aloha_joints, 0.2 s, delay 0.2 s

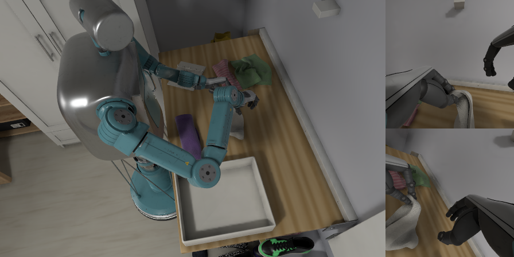R joints 56 32 -59 110 36 -76 41, 502 -87 1013, 5 2 -100, 92 39 5, 40, tips 15 19 124, 21 74 126, 4 75 125. L joints 14 19 -47 116 -24 -59 98, 471 30 967, 47 -57 -68, -86 -45 -22, 0, tips 16 -37 125, 23 -51 126, 5 -49 125. Torso joints 389. Base. Camera 252 -715 1915, 2 55 -84, 98 -19 -11
[0.246, 0.324, -0.818, 2.027, -0.425, -1.025, 1.713, 0.00, 0.016, -0.037, 0.125, 0.023, -0.051, 0.126, 0.005, -0.049, 0.125, 0.975, 0.562, -1.034, 1.923, 0.626, -1.334, 0.716, 0.42, 0.015, 0.019, 0.124, 0.021, 0.074, 0.126, 0.004, 0.075, 0.125, 0.389, 0.000, 0.000, 0.000]

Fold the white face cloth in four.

[0.369, 0.373, -0.851, 2.133, -0.357, -1.194, 1.533, 0.00, 0.018, -0.065, 0.113, 0.019, -0.033, 0.117, 0.005, -0.042, 0.121, 0.944, 0.632, -0.952, 1.992, 0.672, -1.337, 0.798, 0.42, 0.015, 0.019, 0.124, 0.021, 0.074, 0.126, 0.004, 0.075, 0.125, 0.389, 0.000, 0.000, 0.000]
